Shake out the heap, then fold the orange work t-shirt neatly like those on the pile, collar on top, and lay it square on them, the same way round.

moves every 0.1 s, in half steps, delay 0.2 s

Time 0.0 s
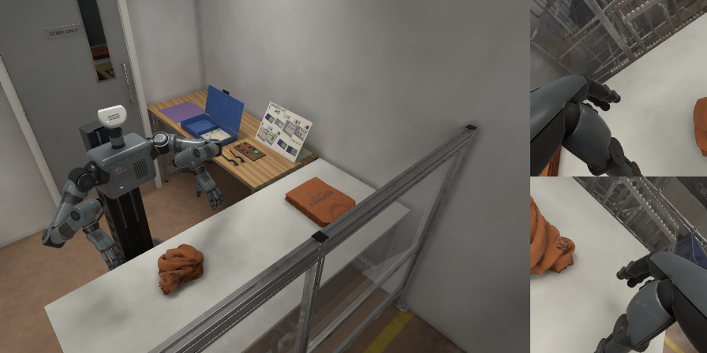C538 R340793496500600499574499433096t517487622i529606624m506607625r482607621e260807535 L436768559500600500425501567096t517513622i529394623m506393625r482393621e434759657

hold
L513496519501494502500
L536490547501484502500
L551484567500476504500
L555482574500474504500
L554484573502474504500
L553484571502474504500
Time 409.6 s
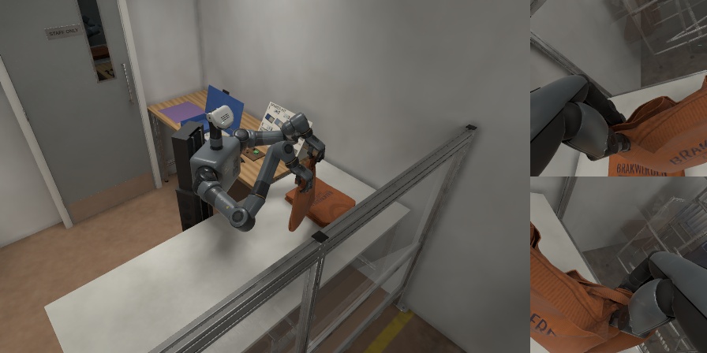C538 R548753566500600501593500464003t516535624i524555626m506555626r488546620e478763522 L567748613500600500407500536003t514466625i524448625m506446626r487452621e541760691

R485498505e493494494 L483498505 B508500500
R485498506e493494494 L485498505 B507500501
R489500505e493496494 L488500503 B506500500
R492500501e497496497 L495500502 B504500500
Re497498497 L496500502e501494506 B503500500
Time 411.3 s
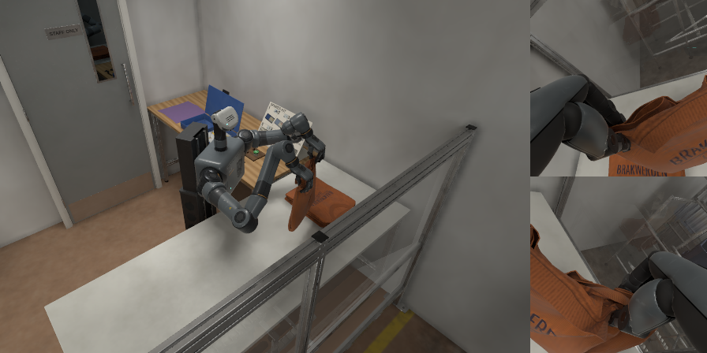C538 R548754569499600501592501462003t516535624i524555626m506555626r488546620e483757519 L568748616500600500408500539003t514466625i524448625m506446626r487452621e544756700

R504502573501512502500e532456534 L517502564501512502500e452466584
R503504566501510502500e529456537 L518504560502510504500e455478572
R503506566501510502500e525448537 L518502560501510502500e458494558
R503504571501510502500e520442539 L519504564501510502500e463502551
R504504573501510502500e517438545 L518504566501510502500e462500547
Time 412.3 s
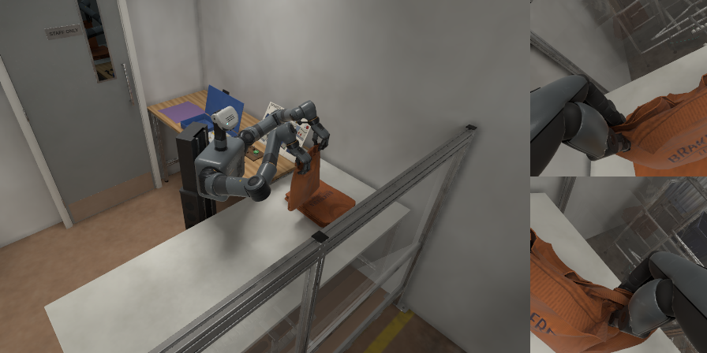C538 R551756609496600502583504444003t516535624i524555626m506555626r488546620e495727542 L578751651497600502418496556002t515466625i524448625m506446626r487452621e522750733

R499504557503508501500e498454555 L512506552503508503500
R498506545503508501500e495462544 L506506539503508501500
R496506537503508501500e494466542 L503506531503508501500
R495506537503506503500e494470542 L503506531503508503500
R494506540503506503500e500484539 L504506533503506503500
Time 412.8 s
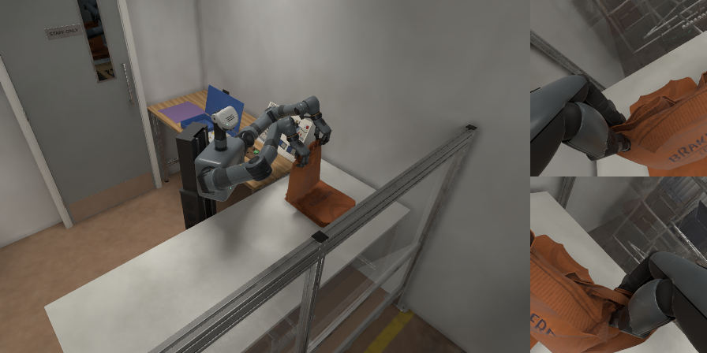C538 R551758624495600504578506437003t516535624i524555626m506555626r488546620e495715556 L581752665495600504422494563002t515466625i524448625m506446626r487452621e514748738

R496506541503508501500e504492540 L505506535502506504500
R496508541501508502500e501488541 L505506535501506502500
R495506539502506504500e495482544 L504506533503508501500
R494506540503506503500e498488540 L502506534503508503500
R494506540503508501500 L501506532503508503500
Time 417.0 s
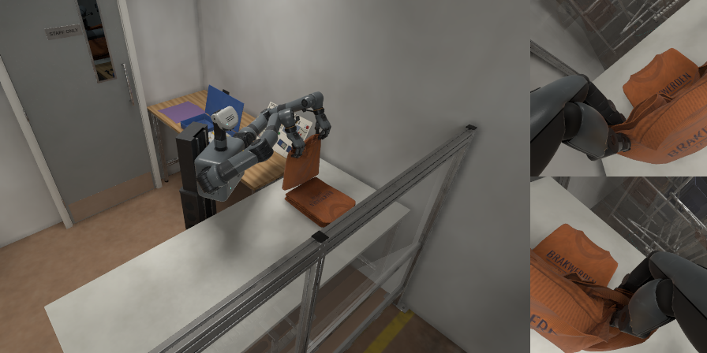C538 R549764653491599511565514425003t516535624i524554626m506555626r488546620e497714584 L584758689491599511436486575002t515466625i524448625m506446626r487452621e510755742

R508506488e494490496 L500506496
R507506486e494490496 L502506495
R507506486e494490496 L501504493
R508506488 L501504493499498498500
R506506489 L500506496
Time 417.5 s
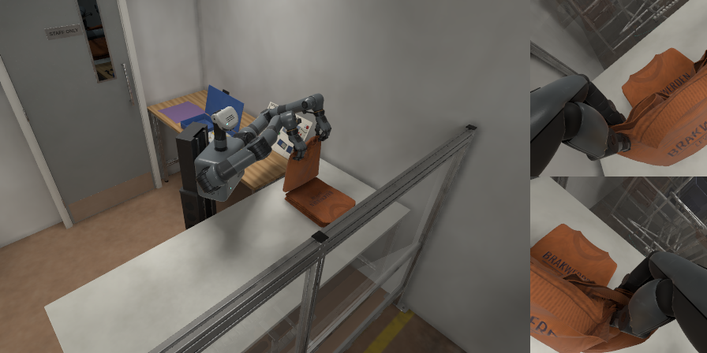C538 R551766650491599511565514425003t516535624i524554626m506555626r488546620e496712583 L585760688491599511436486575002t515466625i524448625m506446626r487452621e510755742

R507508490501500502500 L502508495501500502500
R505510491 L506510493
R506512493503500503500 L507512490503500503500
R504512494 L505514491
R504512494503500503500 L505512491503500501500
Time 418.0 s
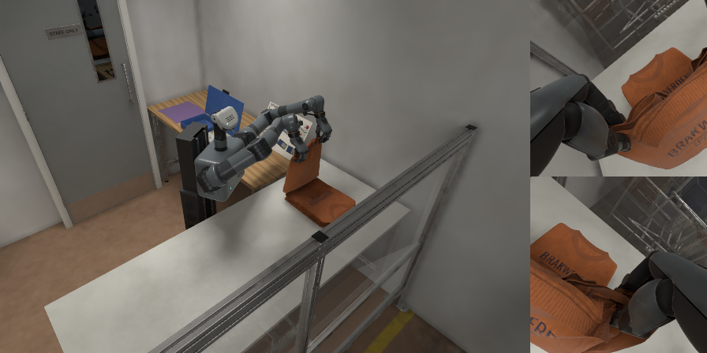C538 R553769648490599512565515425003t516535624i524554626m506555626r488546620e496712581 L586763686490599511435485575002t515466625i524448625m506446626r487452621e511755741

R504512494 L506512493503502503500
R504512494503500503500 L506510493
R506514493 L507512490503500501500
R507514490503502503500 L510514487503500503500
R508516488503502503500 L512516484503500503500
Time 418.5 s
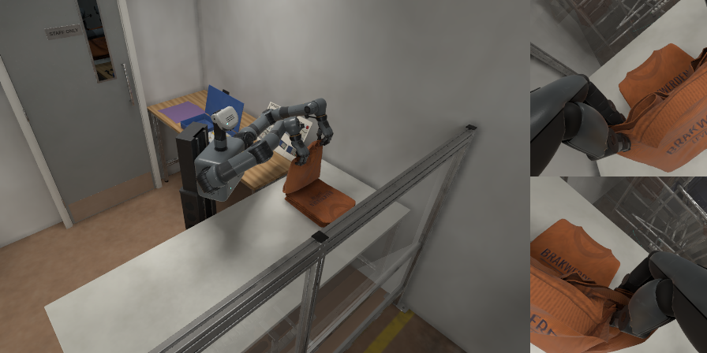C538 R554772646488598514564519426003t516535624i524554626m506555626r488546620e498714578 L588766684488598514436482574002t515466625i524448625m506446626r487452621e512754740

R510516487503500503500 L514518483503500503500
R510516487504500505500 L514518483503500503500
R508516488504500505500 L514516483503500503500
R508516488503500503500 L516516482503500503500
R510516487503500503500 L514516483503500503500
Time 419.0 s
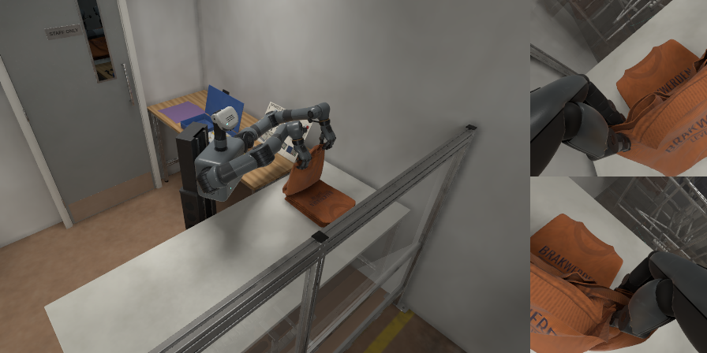C538 R556777643485597517563523426003t516535624i524554626m506555626r488546620e500717575 L591771680485597517436477574002t515466625i524448625m506446626r487452621e518757736

R510516489503500503500 L513516481503500503500
R510516489505500502500 L513518481503500503500
R510516487505500502500 L514518483503500503500
R510516487503500503500 L514516483505500502500
R508514488503500503500 L513516481505502502500
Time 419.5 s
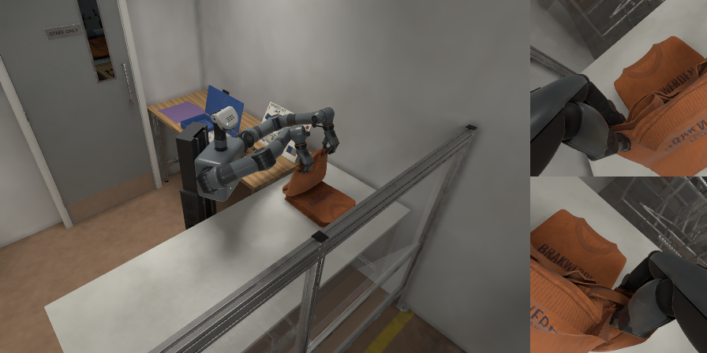C538 R559781640483596520563527427003t516535624i524554626m506555626r488546620e501719573 L595775676483596520437474573002t515466625i524448625m506446626r487452621e523759732

R508516488504500505500 L514516483503502503500
R509516490 L514516483503500503500
R506510493503500501500 L509510490
hold
L498498501
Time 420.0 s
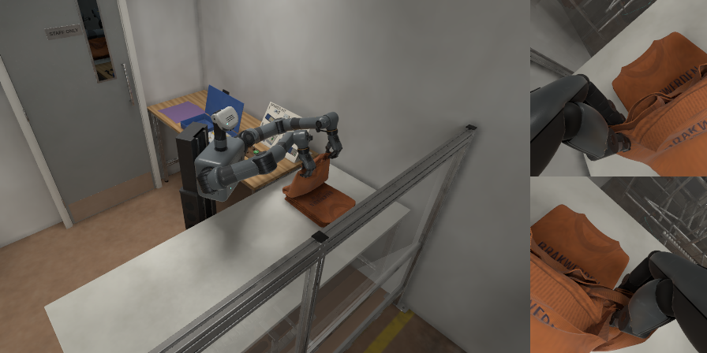C538 R561785638480595523562530428003t516535624i524554626m506555626r488546620e502722570 L599780671480595523438469572002t515466625i524448625m506446626r487452621e528762727

hold
hold
hold
R502500499
hold
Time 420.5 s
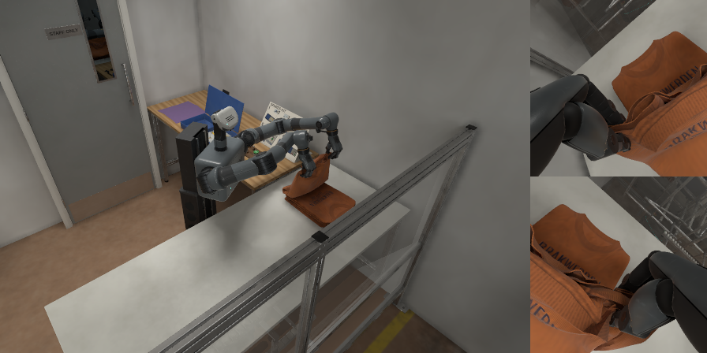C538 R561785637480595523562531428003t516535624i524554626m506555626r488546620e502722569 L599780671480595523438470572002t515466625i524448625m506446626r487452621e529762727

hold
hold
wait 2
R506504493502500504500 L506504493502500504500
R510508487504500505500 L512508484504500505500
R514512483504500505500 L517512479504500505500
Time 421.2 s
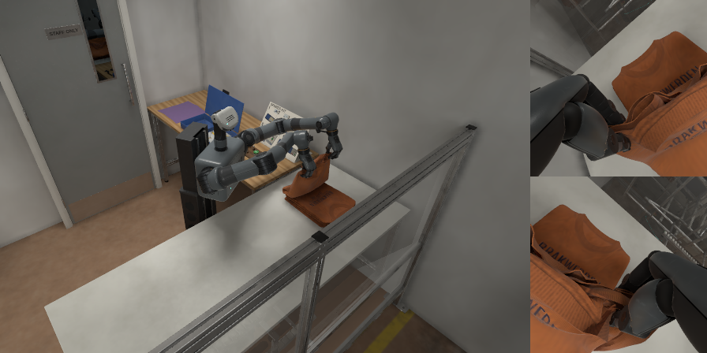C538 R562785637479595524562531428003t516535624i524554626m506555626r488546620e502723569 L599780671480595524438469572002t515466625i524448625m506446626r487452621e529762726

R514510483506500504500 L517512479504500505500
R512510484506500504500 L513512481505500502500
R511510484504500505500 L513510481505502502500
R511510484504500505500 L513512481504502505500
R513510485 L515512480504500505500
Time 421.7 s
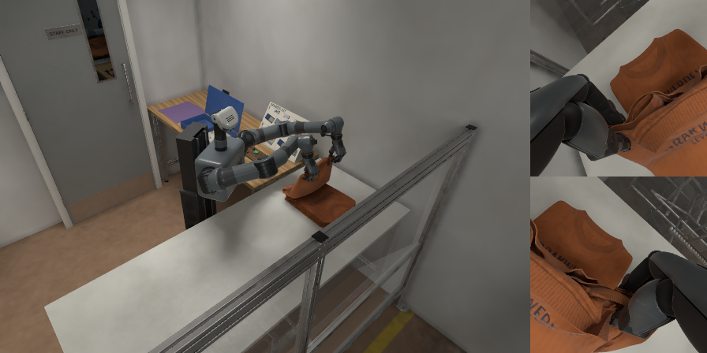C538 R565788633476593528561537430003t516535624i524554626m506555626r488546620e503726566 L603783666476593528439463570002t515466625i524448625m506446626r487452621e535764719

R515510485505502502500 L516512482503500503500
R512512484506500504500 L516512482505500502500
R511512484504500505500 L513512481506500504500
R511510484504500505500 L513510481504500505500
R512510484504500505500 L516510482503500503500
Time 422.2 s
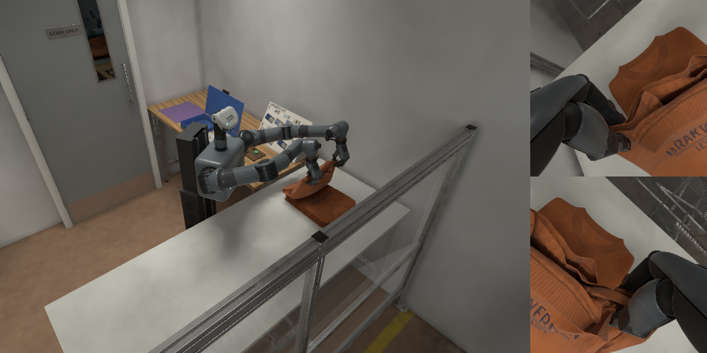C538 R569791629473591531559542431003t516535624i524554626m506555626r488546620e504729563 L607787661473591532441458569002t515466625i524448625m506446626r487452621e539764711

R512510484506500504500 L516512482503500503500
R513510485506500504500 L513512481506500504500
R511510486 L512510482
R507506490501500502500 L508506488503502501500
hold
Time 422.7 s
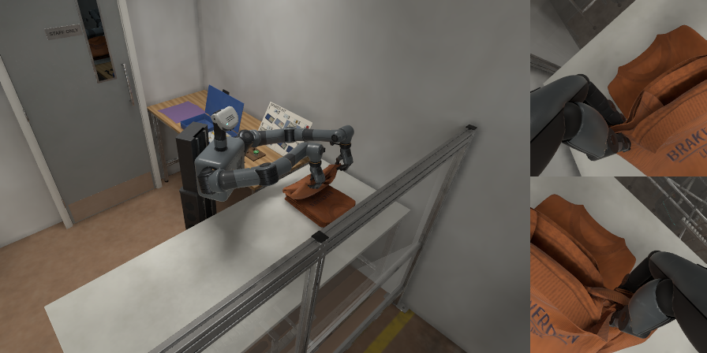C538 R572794625469588535558547433003t516535624i524554626m506555626r488546619e505733562 L611790656470589535442454567002t515466625i524448625m506446626r487452621e543764703

hold
hold
hold
hold
L500500500501500502500
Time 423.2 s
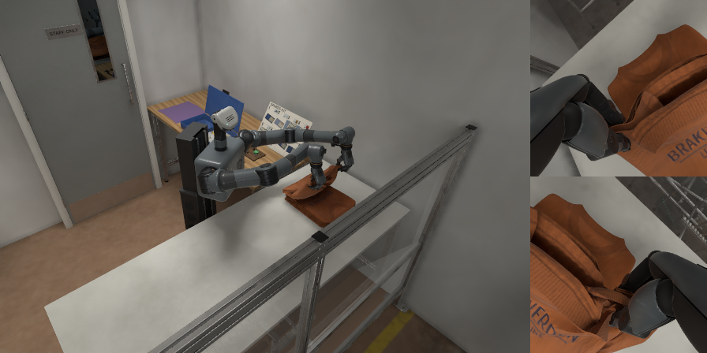C538 R572794625469588535557547433003t516535624i524554626m506555626r488546619e505733562 L612790656470589535443453567002t515466625i524448625m506446626r487452621e543764702

hold
hold
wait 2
R504502494506500504500 L506502493503500503500
R509504490510500507500 L510504487507500506500
R512504484510500507500 L512504484507500506500
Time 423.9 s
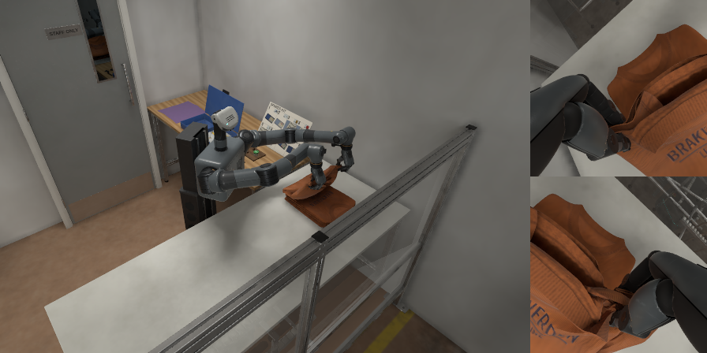C538 R572795625469588535557547433003t516535624i524554626m506555626r488546619e505733561 L612790656469588536443453567002t515466625i524448625m506446626r487452621e544764701

R512504484510500507500 L512504484507500506500
R510502487510502509500 L511504486507500506500
R510502489510502509500 L511504486507500506500
R510504487510500507500 L511504486509500505500
R510504487508500508500 L511504486509500505500
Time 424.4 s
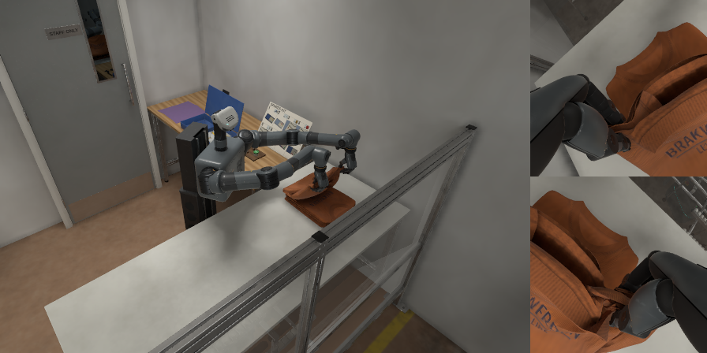C538 R575795621463582543553557437003t516535624i524554626m506555626r488546619e506737560 L615791652464584541446445564002t515466625i524448625m506446626r487452621e547761690

R511504486508500508500 L511504486508500508500
R510502489510500507500 L511504486507500506500
R506502493 L507502490
hold
L498498501500500500500
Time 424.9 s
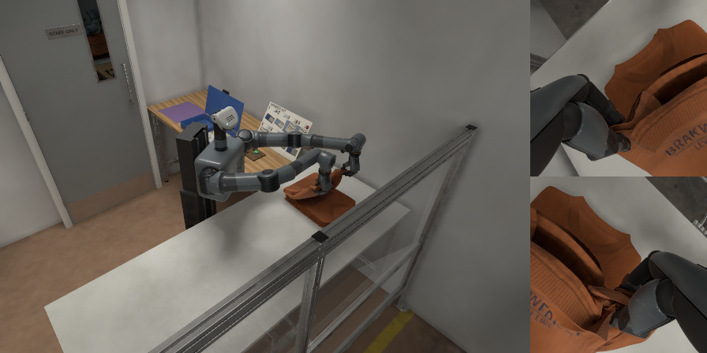C538 R578796618458576549550565442003t516535624i524554626m506555626r488546619e507741560 L618792649459579546449438560002t515466625i524448625m506446626r487452621e548758679

R498498501
hold
hold
hold
hold
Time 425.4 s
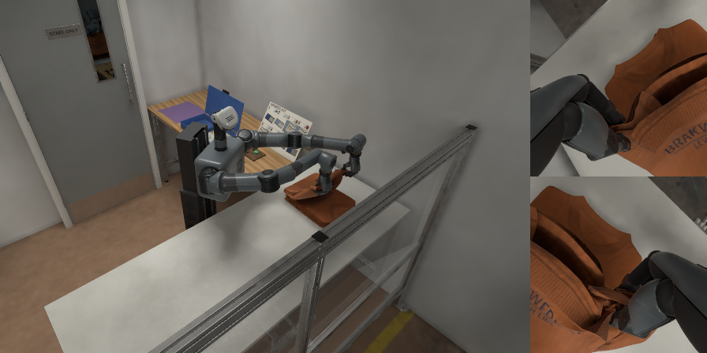C538 R578796618458576549550565442003t516535624i524554626m506555626r488546619e507741560 L618792649459579546449438560002t515466625i524448625m506446626r487452621e548758679

hold
hold
R503502497499500498500 L503502497499500498500
R507502490497500497500 L508504492497500497500
R509504490497500497500 L509504490497500497500
R507504490497500497500 L508504488496500495500
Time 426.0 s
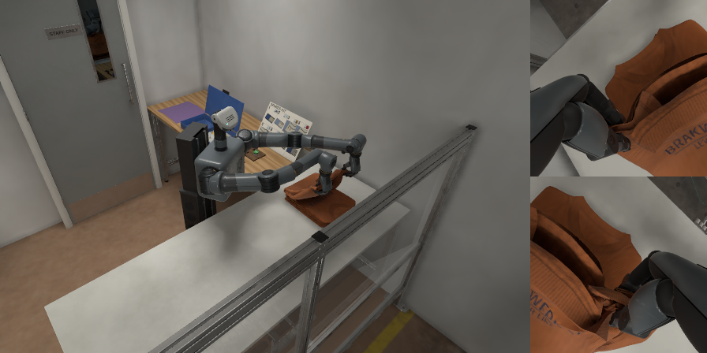C538 R578796618459577549550564442003t516535624i524554626m506555626r488546619e507741560 L618793649460579546448439560002t515466625i524448625m506446626r487452621e548758679

R507504490497500497500 L506506489496502495500
R509502490496500495500 L507504490494502496500
R509504492494498496500 L507504490494500496500
R507504490494498496500 L507504490496500495500
R507504490496500495500 L509506490496500495500
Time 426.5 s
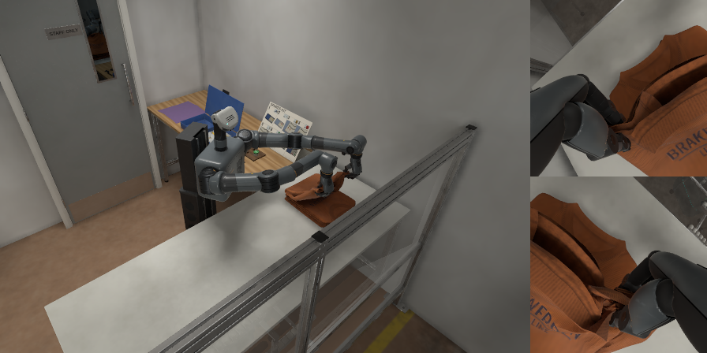C538 R581798615461580545552560439003t516535624i524554626m506555626r488546619e507741560 L621794646463583542446444563002t515466625i524448625m506446626r487452621e548759678

R509504490 L509506490494500496500
R507510490497500497500 L507512490496500495500
R505516491 L508518492496500495500
R506518493497500497500 L506522493497500497500
R508518492 L506522493497500497500
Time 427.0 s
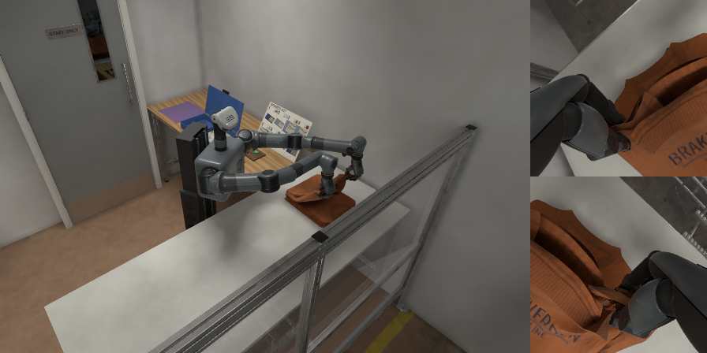C538 R583800612464583542555555437003t516535624i524555626m506555626r488546619e507742560 L623797643467586539444449565002t515466625i524448625m506446626r487452621e548760678

R506518493497500497500e499498503 L507520490497500497500
R506518493 L507520490497500497500
R504518494498500496500 L505522491497500497500
R506520493 L506522493497500497500
R506518493497500497500 L507520490497500497500
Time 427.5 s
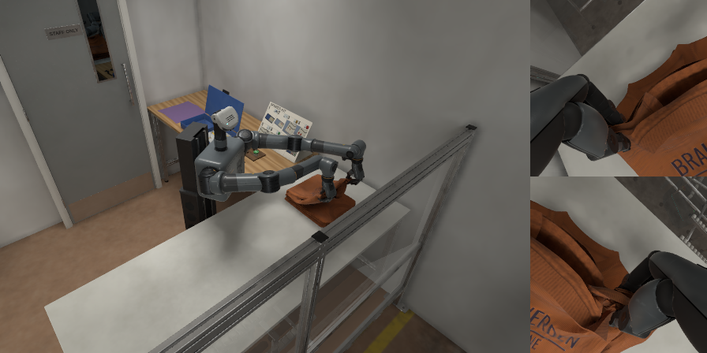C538 R585805610466585540556552436003t516535624i524555626m506555626r488546619e508743561 L625803641469588536443453567002t515466625i524448625m506446626r487452621e548763677

R506518493 L507520490497500497500
R504518494497500499500 L506520493497500497500
R504516494497500497500 L505520496497500497500
R503516497 L503518497497500497500
R503514497497500497500 L502518495497500497500
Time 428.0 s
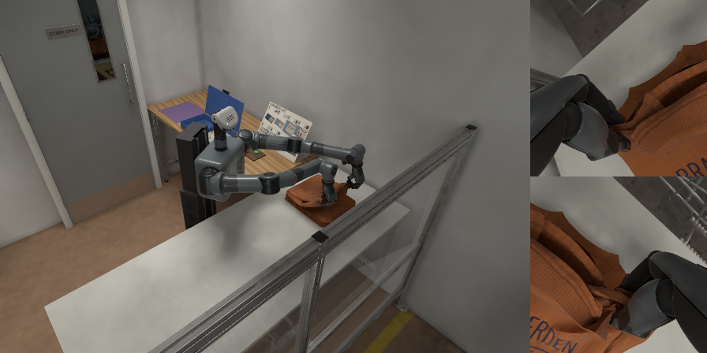C538 R586810608467587537557550434003t516535624i524555626m506555626r488546619e508745561 L627809638471590533441456568002t515466625i524448625m506446626r487452621e548766676

R502514495 L502516495497500497500
R502514495498500496500 L503518497
R503516497498500496500 L505518496497500497500
R503516497497500497500 L504518494
R503516497 L503518497497500497500
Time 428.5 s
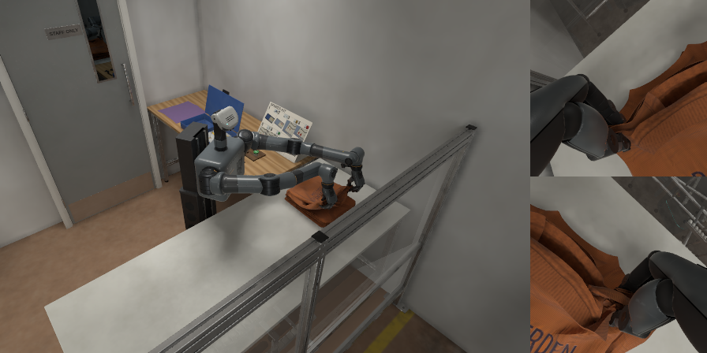C538 R587814607469588535558547433003t516535624i524555626m506555626r488546619e508746561 L628813638473591531440459569002t515466625i524448625m506446626r487452621e547768677

R503514497497502499500 L503516497
R501510497 L501510497499500498500
R500504500499500498500
hold
hold
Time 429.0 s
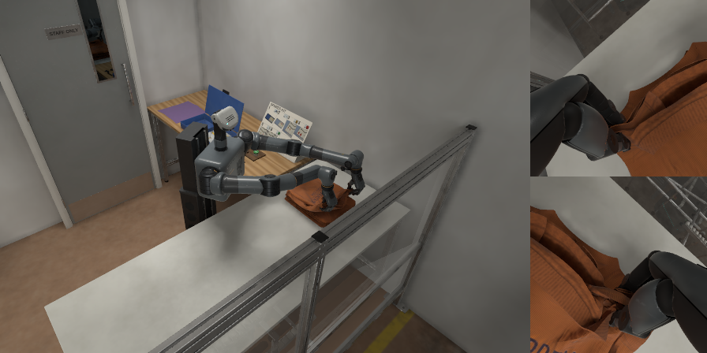C538 R588818606471590533558544432003t516535624i524555626m506555626r488546619e509748561 L629817636475592529440462570002t515466625i524448625m506446626r487452621e547770677

hold
hold
R499498498
hold
hold
hold
